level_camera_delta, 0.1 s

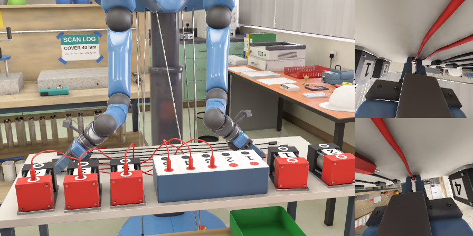R -413 541 1207, -76 64 -12, 16 0 -99, 13. L 292 541 1318, 76 64 12, -16 0 99, 13. Base. Camera 1399, 0 29 96, 100 1 0

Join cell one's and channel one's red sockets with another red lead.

R500500500500500500487 L500501499500500500487 B500500500
